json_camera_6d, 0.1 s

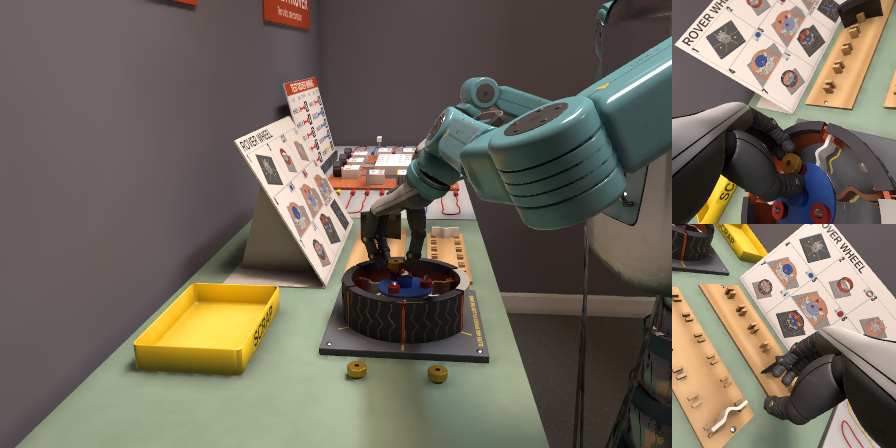R 212 -79 1273, 2 96 27, -98 8 -20, 24, tips 15 27 124, 24 66 125, 6 66 125. L 93 56 910, 2 96 26, 79 15 -60, 29, tips 14 -24 124, 24 -68 125, 6 -68 126. Base. Camera 387, -2 -96 -27
{"right": {"position": [0.212, -0.079, 1.273], "rotation": [0.211, 0.264, -0.941, -0.977, 0.080, -0.197], "gripper": 0.024, "thumb": [0.015, 0.027, 0.124], "index": [0.024, 0.066, 0.125], "middle": [0.006, 0.066, 0.125]}, "left": {"position": [0.093, 0.056, 0.910], "rotation": [0.614, -0.221, 0.758, 0.789, 0.147, -0.597], "gripper": 0.029, "thumb": [0.014, -0.024, 0.124], "index": [0.024, -0.068, 0.125], "middle": [0.006, -0.068, 0.126]}, "base": [0.000, 0.000, 0.000]}

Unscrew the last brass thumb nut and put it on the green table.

{"right": {"position": [0.212, -0.079, 1.273], "rotation": [0.211, 0.264, -0.941, -0.977, 0.081, -0.197], "gripper": 0.024, "thumb": [0.015, 0.027, 0.124], "index": [0.024, 0.066, 0.125], "middle": [0.006, 0.066, 0.125]}, "left": {"position": [0.093, 0.056, 0.910], "rotation": [0.897, -0.143, 0.418, 0.441, 0.229, -0.868], "gripper": 0.029, "thumb": [0.015, -0.025, 0.125], "index": [0.024, -0.068, 0.125], "middle": [0.006, -0.069, 0.126]}, "base": [0.000, 0.000, 0.000]}
